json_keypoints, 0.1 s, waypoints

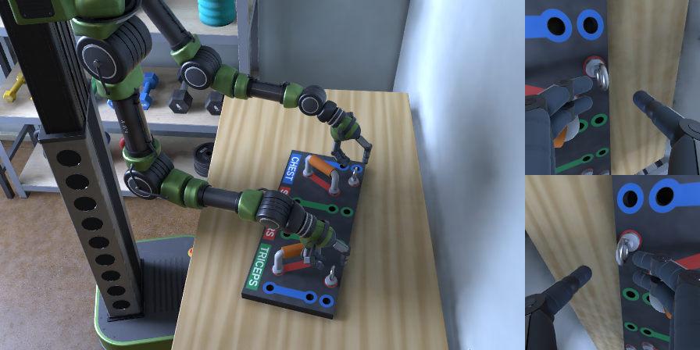R 536 -450 923, 37 -7 -92, -85 38 -37, 43, tips 0 -31 145, 12 30 147, -12 29 147. L 695 -96 923, 30 -23 -92, 80 -47 38, 43, tips 0 31 146, 12 -29 147, -12 -29 146. Base. Camera 244 -1266 2122, 10 69 -72, 99 -15 -1
{"right": {"points": [491.0, -441.1, 1034.4, 562.9, -461.7, 935.3, 509.0, -437.8, 911.6], "thumb": [0.0, -31.1, 145.4], "index": [11.5, 29.6, 147.0], "middle": [-11.5, 29.3, 146.7]}, "left": {"points": [659.2, -67.4, 1034.0, 720.7, -110.4, 935.1, 670.2, -80.8, 911.1], "thumb": [0.0, 31.0, 145.6], "index": [11.5, -29.4, 146.8], "middle": [-11.5, -29.1, 146.3]}, "base": [0.0, 0.0, 0.000]}

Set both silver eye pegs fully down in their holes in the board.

{"right": {"points": [473.6, -438.7, 1079.6, 546.6, -459.7, 980.6, 488.6, -433.9, 955.9], "thumb": [0.0, -33.6, 145.2], "index": [11.5, 32.4, 146.9], "middle": [-11.5, 31.9, 146.6]}, "left": {"points": [643.5, -56.2, 1079.6, 705.8, -99.8, 980.7, 651.3, -67.8, 955.7], "thumb": [0.0, 33.4, 145.5], "index": [11.5, -32.0, 146.7], "middle": [-11.5, -31.7, 146.2]}, "base": [0.1, 0.9, 0.000]}
